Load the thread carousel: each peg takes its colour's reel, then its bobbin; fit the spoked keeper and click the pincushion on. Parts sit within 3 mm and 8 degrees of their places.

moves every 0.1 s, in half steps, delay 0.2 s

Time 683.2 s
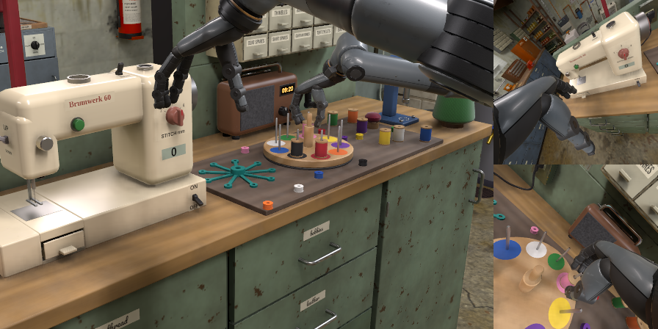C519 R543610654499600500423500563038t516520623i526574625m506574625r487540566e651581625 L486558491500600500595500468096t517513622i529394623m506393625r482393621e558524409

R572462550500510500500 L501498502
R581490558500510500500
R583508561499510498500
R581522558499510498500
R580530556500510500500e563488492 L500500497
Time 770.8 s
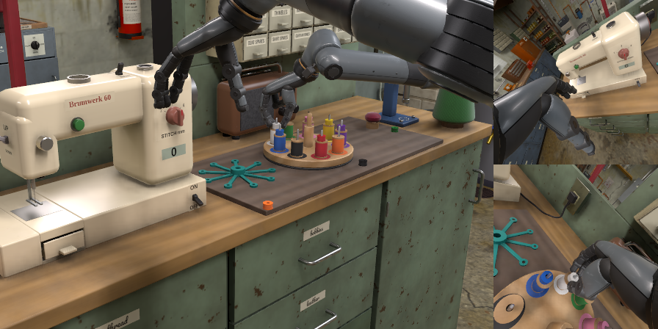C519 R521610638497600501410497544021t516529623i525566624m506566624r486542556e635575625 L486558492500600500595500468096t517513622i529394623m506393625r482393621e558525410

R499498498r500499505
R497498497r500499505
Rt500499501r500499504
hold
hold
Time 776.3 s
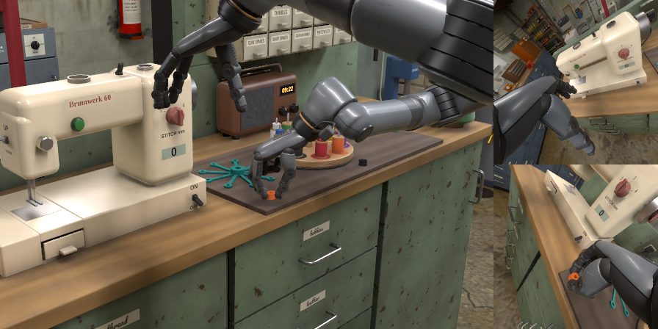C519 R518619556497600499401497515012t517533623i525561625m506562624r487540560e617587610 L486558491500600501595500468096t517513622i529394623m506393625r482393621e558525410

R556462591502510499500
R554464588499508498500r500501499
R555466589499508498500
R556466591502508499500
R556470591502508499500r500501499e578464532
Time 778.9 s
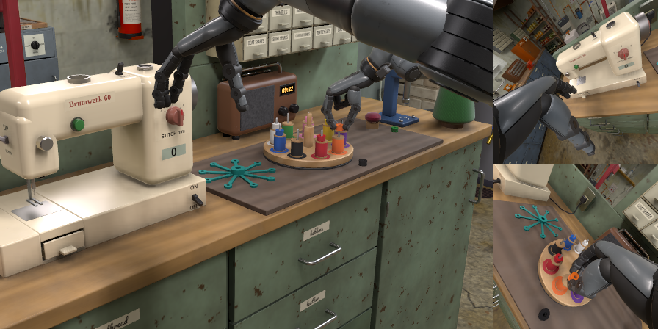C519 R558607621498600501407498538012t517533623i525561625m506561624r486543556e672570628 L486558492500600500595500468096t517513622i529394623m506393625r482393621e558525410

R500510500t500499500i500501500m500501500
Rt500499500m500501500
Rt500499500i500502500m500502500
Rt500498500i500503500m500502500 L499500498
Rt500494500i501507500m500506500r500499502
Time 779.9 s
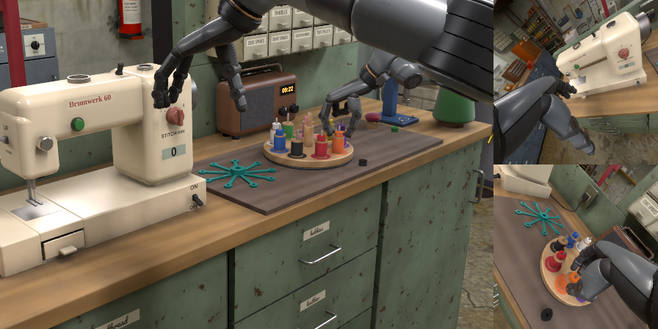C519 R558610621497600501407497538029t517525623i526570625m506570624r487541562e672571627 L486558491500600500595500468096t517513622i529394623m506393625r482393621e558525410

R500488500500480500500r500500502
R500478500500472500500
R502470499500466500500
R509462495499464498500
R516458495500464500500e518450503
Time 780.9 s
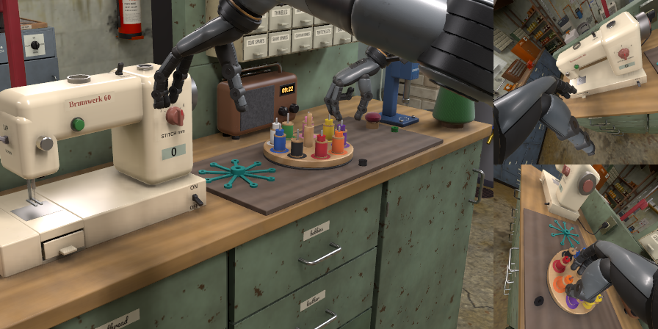C519 R565599619497600499401497488030t517524623i526570625m506570624r487540566e680555627 L486558491500600500595500468096t517513622i529394623m506393625r482393621e558524410

R525542493499462498500
R519550495499464498500 L500500500
R515552496500464500500
R509548498500464500500
R506544498500462500500
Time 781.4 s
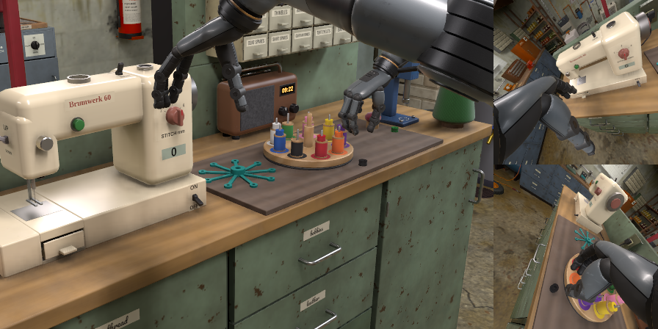C519 R572609616498600498411497455030t517524623i526570625m506570624r487540566e682559626 L486558491500600500595500468096t517513622i529394623m506393625r482393621e558524409

R503534500500462500500
R500526500500464500500
R500518500502470499500
R502512499502476499500
R502506499
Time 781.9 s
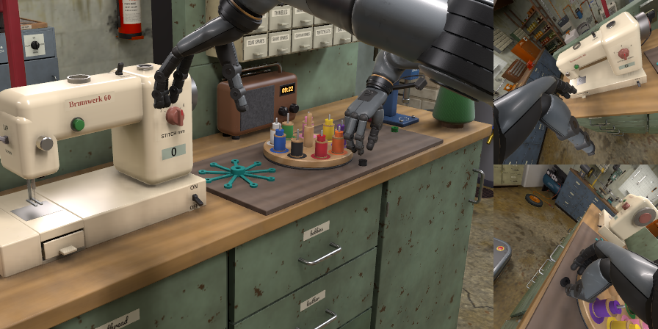C519 R573619616498600497431496427030t517524623i526570625m506570624r487540566e675569627 L486558491500600500595500468096t517513622i529394623m506393625r482393621e558524409

R500502500500496500500
R501500502 L501498502
hold
R500502500
R502518499500502500500
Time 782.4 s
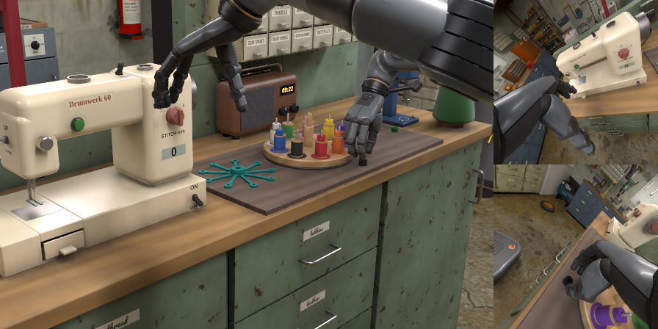C519 R573620616499600497438497422030t517524623i526570625m506570624r487540566e674570627 L486558492500600500595500468096t517513622i529394623m506393625r482393621e558524410

R503532500t500502500i500497500m500498500
R502528499t500508500i499492500m500492500
R500516500t500511500i499489500m500489500
R500506500t500503500i500498500m500499500
Rt500508498i500496499m500497499r500501498 L499502498
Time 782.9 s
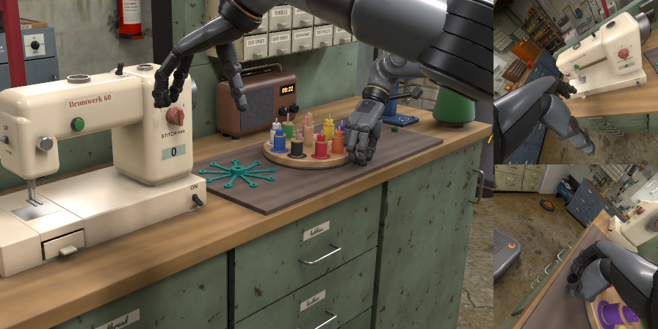C519 R573625616499600497437497422020t517528623i525564625m506565624r487540566e674572626 L486558492500600500595500468096t517513622i529394623m506393625r482393621e558524410

Rt501513496i500495498m500496498r500500497 L499502498
Rt501513496i499493498m500494498r500500497
Rt501511497r500500497
Rr500500497
R500500500500502500500r500500497
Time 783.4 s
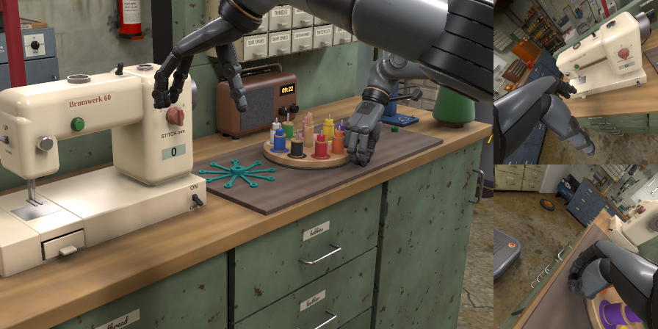C519 R573626616499600497437497422012t517533623i525561624m506562624r487540563e674572626 L486558491500600500595500468096t517513622i529394623m506393625r482393621e558524409

R501486502500510500500r500500497
R501466502500518500500
R497438500500526500500r500501498e519458505
R487418500500534500500e518450506 L501498502
R466418499500536500500e496466508
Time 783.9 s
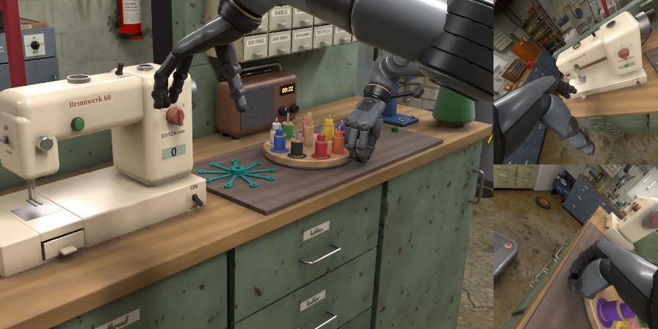C519 R573621616499600497430497429012t517533623i525561624m506562624r487540559e677567627 L486558491500600500595500468096t517513622i529394623m506393625r482393621e558524409

R441428497500534500500r500501499e466486512
R419444496500534500500 L499502498
R408460495500534500500
R405474495498534501500
R404484496500536503500
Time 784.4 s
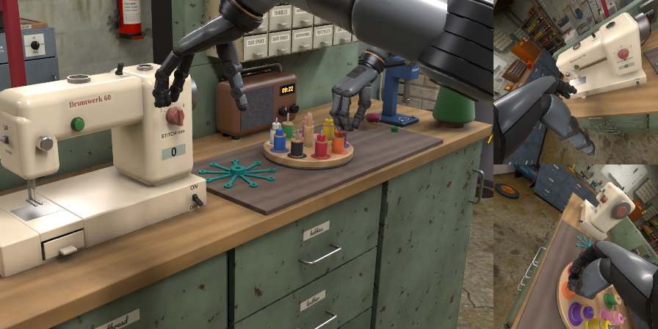C519 R559602615499600498411498455012t517533623i525561624m506562624r487542557e667564630 L486558491500600500595500469096t517513622i529394623m506393625r482393621e558524409

R408496495501536502500
R418508495501534502500
R446518497501530502500 L498500501
R473522499501524502500
R493514501500514500500
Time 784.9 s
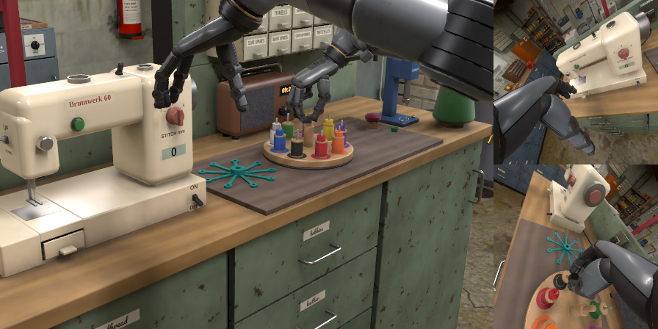C519 R535600614498600499401498485012t517533623i525561624m506562624r487542557e647570629 L486558491500600500595500469096t517513622i529394623m506393625r482393621e558524409

hold
R500502500501500502500
hold
L500500500
L502500499
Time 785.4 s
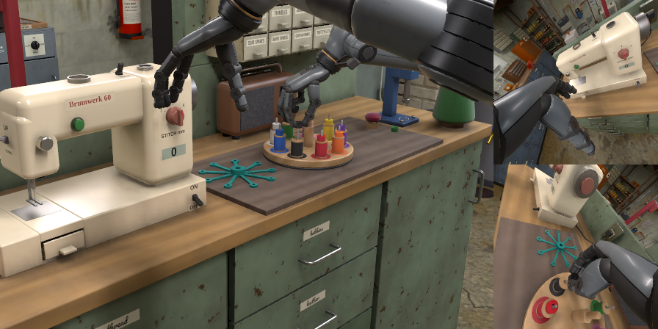C519 R533602614497600499400497494012t517533623i525561624m506562624r487542557e646571629 L486558492500600500595500468096t517513622i529394623m506393625r482393621e558524410

hold
R502500499
R500502497
R499506496
R500508497
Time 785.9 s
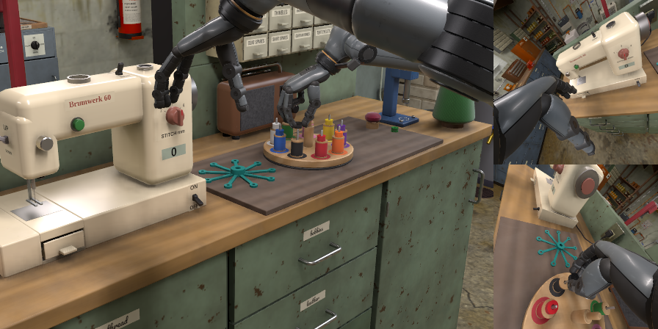C519 R533602614497600500400497494012t517533623i525561624m506562624r487542557e646571629 L486558491500600500595500468096t517513622i529394623m506393625r482393621e558524409

R500508500
R500508500
R500508500
hold
hold
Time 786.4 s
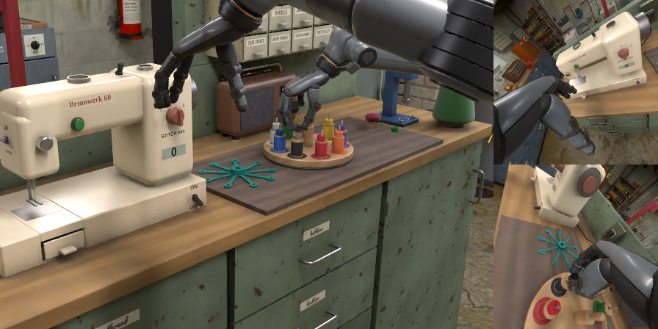C519 R533605613497600500400497494012t516533623i525561624m506562624r487542557e647572628 L486558491500600500595500468096t517513622i529394623m506393625r482393621e558524409

hold
R499516498
R499530498t502508498i500496499m500496499r500501499
R499526498t501503500i500499500m500499500r500501500
R499514498t500499500i500501500m500501500r500499500
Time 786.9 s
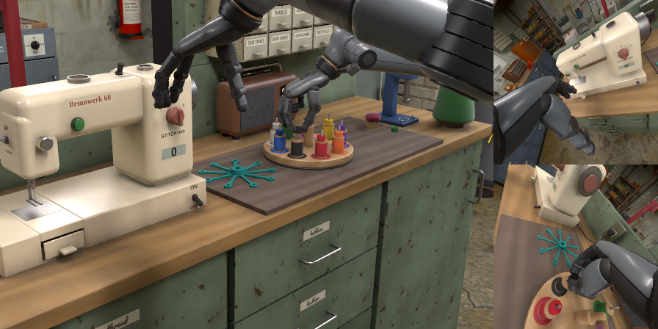C519 R533607613497600500400497494012t516532623i525560624m506561624r487542557e647574628 L486558491500600500595500468096t517513622i529394623m506393625r482393621e558524409

Ri500501500m500502500r500499501
Rt500499500i500502500m500502500
Rt500498500i500503500m500503500
Rt500495500i501507500m500506500r500500501
Rt500494500i501507500r500499505
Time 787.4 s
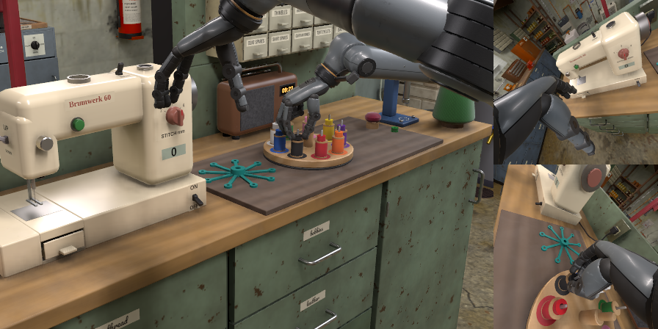C519 R533610613497600499400497494017t516530623i525562625m506564624r487542557e647575628 L486558491500600500595500468096t517513622i529394623m506393625r482393621e558524409

Rm500504500r500499505
R501500502r500499506
R501498502500502500500r500499505
R501482502500508500500
R503464503500516500500
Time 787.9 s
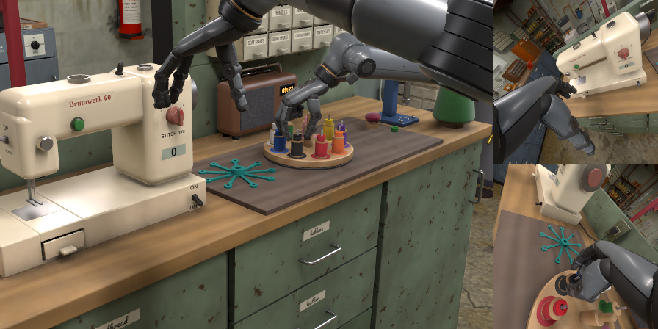C519 R533610613497600499400497494029t516524623i526570625m506570624r487540564e647575628 L486558491500600500595500469096t517513622i529394623m506393625r482393621e558524409

R513446513500526500500
R530438527500532500500
R551452549500534500500 L501498502
R567470566500534500500
R575486573500534500500
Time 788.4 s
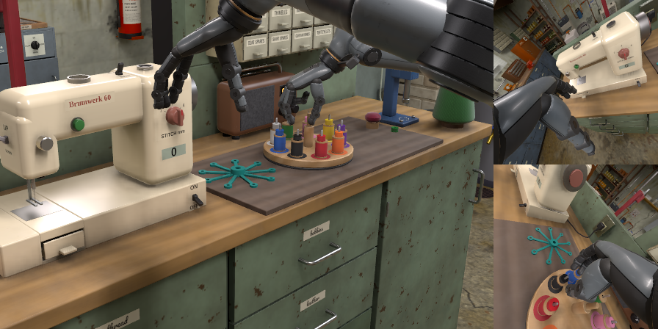C519 R537598618497600500401497515030t516524623i526570625m506570624r487540566e652570629 L486558491500600500595500468096t517513622i529394623m506393625r482393621e558524410

R575496573502532499500e577462502
R575502573502532499500e573460497
R572504573500534500500 L500500497
R572508573500534500500 L500500497
R575512573499534498500
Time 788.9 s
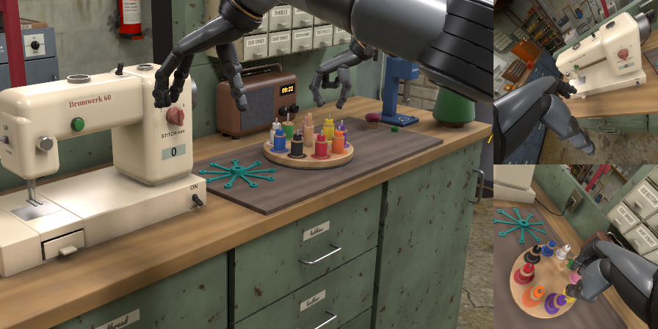C519 R557596638497600501411497545030t516524623i526570625m506570624r487540566e673561629 L486558492500600500595500468096t517513622i529394623m506393625r482393621e558525410

R575516573499532498500
R572518573502532499500
R572520573502534499500
R571524571502534499500
R573528570500534500500
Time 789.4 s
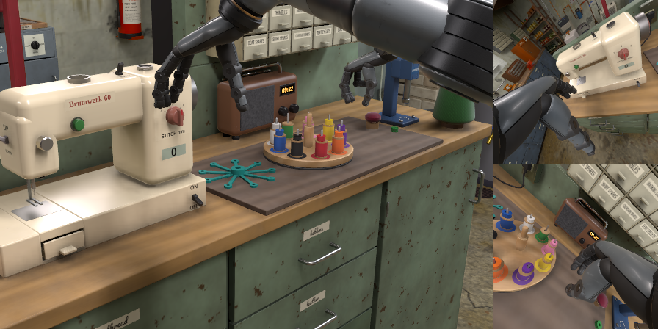C519 R577600658498600502429497571030t516524623i526570625m506570624r487540566e687550625 L486558491500600500595500468096t517513622i529394623m506393625r482393621e558525409

R573530570500534500500e523494487
R570536570502532499500e522506489
R569540568502532499500e519516492 L500500503
R564550559500534500500e510524497
R553554549500534500500
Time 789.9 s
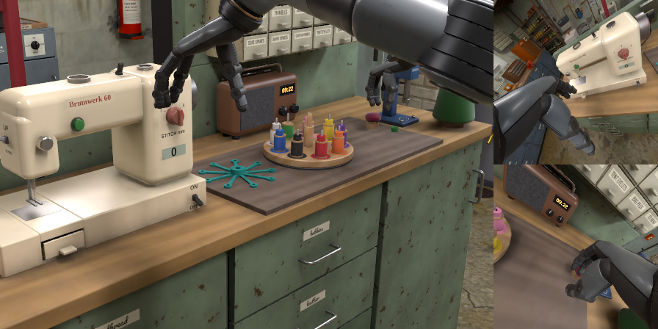C519 R596608677499600502455498589030t516524623i526570625m506570624r487540566e694550621 L486558491500600500595500468096t517513622i529394623m506393625r482393621e558525410

R531546532502528499500
R513536513502522499500 L500500497
R503518503
hold
R500498500500500500500
